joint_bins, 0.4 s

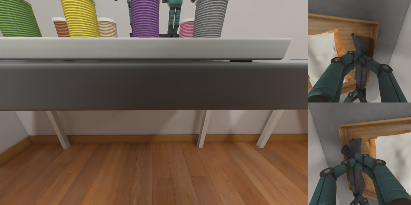R joints 139 43 -75 59 -94 91 45, 713 -76 103, 34 0 -94, -94 -2 -34, 0, tips 0 -17 143, 12 -5 144, -12 -5 144. L joints 139 41 -74 56 -95 92 46, 716 75 110, 34 0 -94, 94 2 34, 0, tips 0 8 146, 12 -2 147, -12 -2 146. Torso joints 243. Base. Head 0 23. Camera 176 0 3, 92 0 -39, 0 -100 0

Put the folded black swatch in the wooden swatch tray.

122 141 129 161 128 127 148 0 128 128 128 128 128 128 128 128 128 122 142 129 163 128 127 149 0 128 128 128 128 128 128 128 128 128 128 128 128 128 128 128
